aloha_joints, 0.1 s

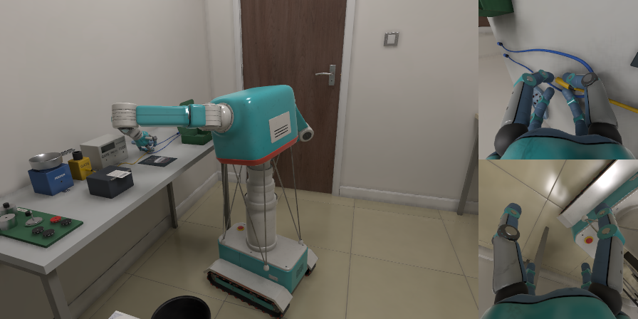R joints -11 43 -39 129 19 -86 -41, 177 -273 489, 0 0 -100, 0 100 0, 126, tips 0 -73 123, 72 0 123, 0 72 123, -72 0 123. L joints 86 77 -91 100 137 -38 -17, 524 229 780, 18 -68 -71, -81 31 -50, 23, tips 0 18 123, 18 0 123, 0 -18 123, -18 0 123. Torso joints 266. Base. Camera -729 1184 1277, 55 -76 -36, -82 -57 -4
[1.498, 1.336, -1.592, 1.742, 2.387, -0.658, -0.297, 0.18, 0.000, 0.018, 0.123, 0.018, 0.000, 0.123, 0.000, -0.018, 0.123, -0.018, 0.000, 0.123, -0.186, 0.750, -0.674, 2.258, 0.335, -1.510, -0.719, 1.00, 0.000, -0.073, 0.123, 0.072, 0.000, 0.123, 0.000, 0.072, 0.123, -0.072, 0.000, 0.123, 0.266, 0.000, 0.000, 0.000]

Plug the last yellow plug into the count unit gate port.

[1.491, 1.331, -1.589, 1.733, 2.391, -0.661, -0.304, 0.11, 0.000, 0.013, 0.123, 0.013, 0.000, 0.123, 0.000, -0.013, 0.123, -0.013, 0.000, 0.123, -0.185, 0.751, -0.674, 2.258, 0.335, -1.510, -0.719, 1.00, 0.000, -0.073, 0.123, 0.072, 0.000, 0.123, 0.000, 0.072, 0.123, -0.072, 0.000, 0.123, 0.266, 0.000, 0.000, 0.000]
